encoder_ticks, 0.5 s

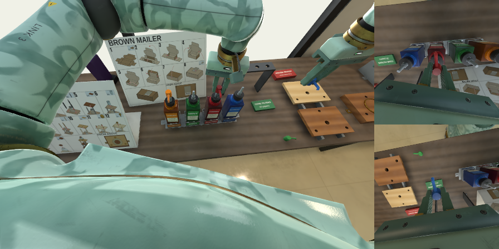R joints 105 53 -93 97 133 -114 58, 496 -298 272, 0 0 -100, -39 92 0, 21. L joints 100 7 -95 88 126 -103 114, 449 -27 218, 0 0 -100, -2 100 0, 21. Torso joints 350. Base. Camera 122 14 565, 42 10 -90, 22 -97 0
3241,2656,993,3150,3564,749,2710,21,3184,2129,968,3051,3478,872,3349,21,350,0,0,2048

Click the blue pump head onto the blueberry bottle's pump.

3242,2657,993,3151,3564,749,2711,11,3192,2130,970,3054,3487,869,3351,11,351,0,0,2048
